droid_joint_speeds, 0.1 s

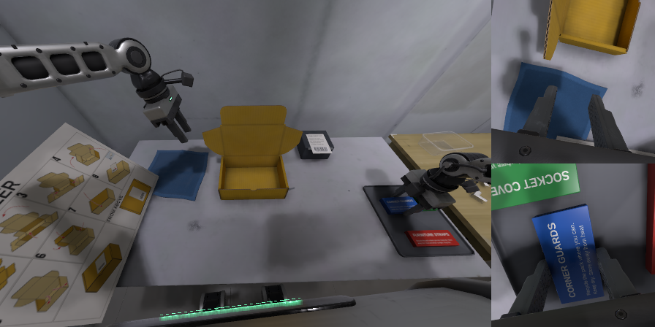R joints 84 84 -124 80 -82 51 -95, 317 -562 26, 0 0 -100, -100 3 0, 53. L joints 99 36 -105 82 110 -72 -52, 513 140 225, -1 -26 -97, -100 7 -1, 38. Torso joints 445. Base. Head -5 50. Camera 116 -7 545, 63 -6 -77, -9 -100 0

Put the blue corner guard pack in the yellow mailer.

[0.30, 0.33, 0.23, 0.40, -0.37, 0.44, -0.31, 0.61, 0.00, 0.02, 0.00, 0.02, 0.00, 0.01, 0.00, 0.65, 0.001, 0.000, 0.000, 0.00, 0.00, 0.00]
